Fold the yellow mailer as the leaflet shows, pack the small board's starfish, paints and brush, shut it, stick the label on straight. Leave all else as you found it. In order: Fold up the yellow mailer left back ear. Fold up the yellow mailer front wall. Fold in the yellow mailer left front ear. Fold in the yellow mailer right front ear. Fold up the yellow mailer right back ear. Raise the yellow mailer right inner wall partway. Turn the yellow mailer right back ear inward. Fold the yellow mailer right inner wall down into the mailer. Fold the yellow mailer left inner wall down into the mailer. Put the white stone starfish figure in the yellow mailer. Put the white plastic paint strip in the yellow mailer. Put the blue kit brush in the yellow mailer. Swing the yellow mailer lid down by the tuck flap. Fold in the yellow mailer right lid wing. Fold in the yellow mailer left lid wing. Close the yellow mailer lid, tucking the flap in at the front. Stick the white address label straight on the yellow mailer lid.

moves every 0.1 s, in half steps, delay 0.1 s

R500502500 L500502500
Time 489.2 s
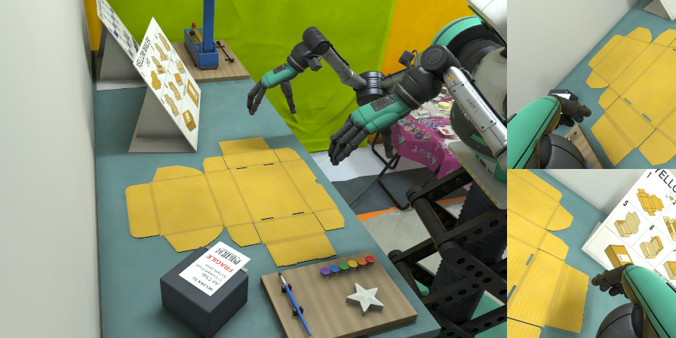C534 R519644541500600500400500492096t515488623i521606624m504606625r487607622l472604602e599646583 L559619445500600499600500509096t515512623i521394624m504394625r488393622l472396602e618603376

R500494500 L502496499
R503478501e501480494 L503480501e495500508
R503462501499500503500e506460491 L503462501499500503500e495494515
R503448501e508446490 L503448501e496482517
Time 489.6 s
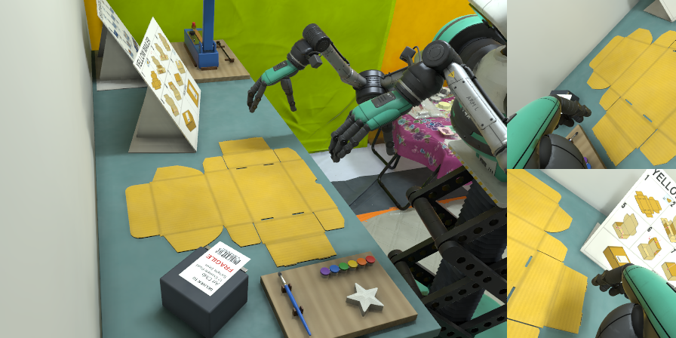C534 R519641541499600500400499493096t515488623i521606624m504606625r487607622l472604602e599645583 L559616445499600500600501509096t515512623i521394624m504394625r488393622l472396602e618604376

R504446500e502446489 L504446500e495476518
R500454500e503448491 L501456502e496474517
R497462499e505450492 L498462501e500474514
R497466499e506452491 L497464499e501474513
